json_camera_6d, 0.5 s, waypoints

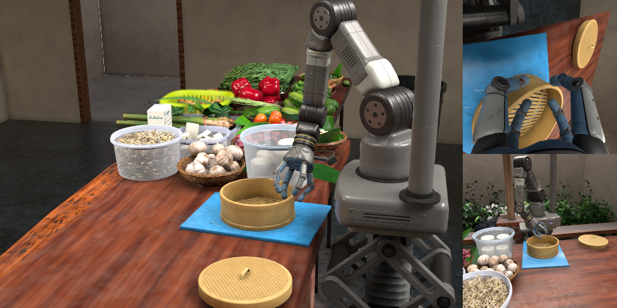R 151 100 1682, -30 90 -32, -89 -38 -26, 46, tips 0 -31 123, 29 0 123, 0 29 123, -29 0 123. Camera 726, -2 -95 -32
{"arm": {"position": [0.151, 0.100, 1.682], "rotation": [0.354, -0.207, -0.912, -0.887, -0.384, -0.257], "gripper": 0.046, "thumb": [0.000, -0.031, 0.123], "index": [0.029, 0.000, 0.123], "middle": [0.000, 0.029, 0.123], "ring": [-0.029, 0.000, 0.123]}}

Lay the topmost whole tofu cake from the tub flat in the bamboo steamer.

{"arm": {"position": [0.152, 0.017, 1.717], "rotation": [0.351, -0.160, -0.923, -0.916, -0.266, -0.302], "gripper": 0.123, "thumb": [0.000, -0.070, 0.124], "index": [0.070, 0.000, 0.123], "middle": [0.000, 0.071, 0.123], "ring": [-0.070, 0.000, 0.123]}}
